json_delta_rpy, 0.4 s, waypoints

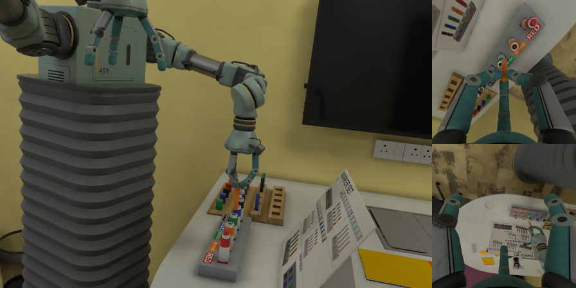R 377 -243 516, 0 0 -100, 0 100 0, 142, tips 0 -82 147, 71 41 147, -71 41 147. L 511 77 214, 0 0 -100, -7 -100 0, 8, tips 0 13 146, 10 -6 146, -11 -6 146. Base. Camera 957 -818 534, -50 84 -21, 85 52 9

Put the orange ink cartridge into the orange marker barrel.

{"right": {"position": {"x": 0.0, "y": -0.6, "z": -0.1}}, "left": {"position": {"x": 11.1, "y": -44.1, "z": -16.7}, "rotation": {"roll": -0.4, "pitch": -0.3, "yaw": -0.1}, "grip": 0.00, "thumb": {"thumb_x": 0.0, "thumb_y": -10.1, "thumb_z": -5.2}, "index": {"index_x": -12.8, "index_y": 7.4, "index_z": -8.1}, "middle": {"middle_x": 12.3, "middle_y": 7.7, "middle_z": -7.1}}, "base": {"forward": 0.4, "left": -0.3, "turn_left": 0.0}}
